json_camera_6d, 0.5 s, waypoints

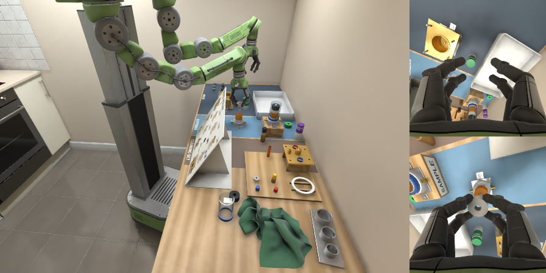R 198 -188 1180, 13 83 54, -95 -5 30, 16, tips 19 -15 147, 18 17 146, -18 19 146, -18 -17 146. L 275 -416 1327, 2 81 59, 94 -21 26, 45, tips 18 31 146, 18 -30 146, -18 -31 147, -18 32 146. Base. Camera 683, -2 -81 -59
{"right": {"position": [0.198, -0.188, 1.180], "rotation": [-0.274, 0.551, -0.788, -0.953, -0.047, 0.298], "gripper": 0.016, "thumb": [0.019, -0.015, 0.147], "index": [0.018, 0.017, 0.146], "middle": [-0.018, 0.019, 0.146], "ring": [-0.018, -0.017, 0.146]}, "left": {"position": [0.275, -0.416, 1.327], "rotation": [-0.329, -0.548, 0.769, 0.944, -0.206, 0.257], "gripper": 0.045, "thumb": [0.018, 0.031, 0.146], "index": [0.018, -0.030, 0.146], "middle": [-0.018, -0.031, 0.147], "ring": [-0.018, 0.032, 0.146]}, "base": [0.000, 0.000, 0.000]}

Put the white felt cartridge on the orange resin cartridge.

{"right": {"position": [0.198, -0.179, 1.185], "rotation": [-0.282, 0.552, -0.785, -0.950, -0.049, 0.307], "gripper": 0.001, "thumb": [0.018, -0.007, 0.144], "index": [0.019, 0.007, 0.142], "middle": [-0.017, 0.006, 0.142], "ring": [-0.017, -0.005, 0.142]}, "left": {"position": [0.275, -0.416, 1.327], "rotation": [-0.329, -0.548, 0.769, 0.944, -0.207, 0.256], "gripper": 0.046, "thumb": [0.018, 0.031, 0.146], "index": [0.018, -0.031, 0.146], "middle": [-0.018, -0.031, 0.147], "ring": [-0.018, 0.031, 0.146]}, "base": [0.000, 0.000, 0.000]}
